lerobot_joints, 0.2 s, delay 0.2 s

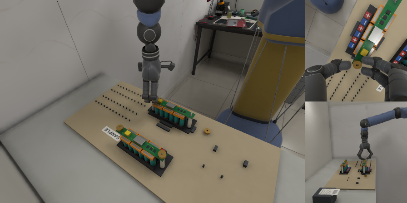R joints 105 65 -116 98 -76 4 104, 712 -560 104, 0 1 -100, 95 30 0, 24, tips 0 -24 158, 15 23 160, -15 23 160. Torso joints 708. Base. Camera 1147 -312 529, -64 -37 -67, -46 88 -5
{"j1.pos": 104.6, "j2.pos": 65.4, "j3.pos": -116.0, "j4.pos": 98.1, "j5.pos": -76.4, "j6.pos": 4.2, "j7.pos": 104.4, "grip.pos": 16, "thumb_x.pos": 0.0, "thumb_y.pos": -23.7, "thumb_z.pos": 158.4, "index_x.pos": 15.2, "index_y.pos": 22.8, "index_z.pos": 160.1, "middle_x.pos": -15.2, "middle_y.pos": 23.5, "middle_z.pos": 160.3, "t1.pos": 708.0, "forward.pos": 0.0, "left.pos": 0.0, "turn_left.pos": 0.0}

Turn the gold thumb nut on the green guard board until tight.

{"j1.pos": 106.6, "j2.pos": 65.0, "j3.pos": -118.9, "j4.pos": 98.0, "j5.pos": -75.1, "j6.pos": 4.9, "j7.pos": 59.1, "grip.pos": 16, "thumb_x.pos": 0.0, "thumb_y.pos": -23.8, "thumb_z.pos": 158.9, "index_x.pos": 15.2, "index_y.pos": 23.2, "index_z.pos": 159.7, "middle_x.pos": -15.2, "middle_y.pos": 22.4, "middle_z.pos": 160.2, "t1.pos": 707.8, "forward.pos": 0.0, "left.pos": 0.0, "turn_left.pos": 0.0}
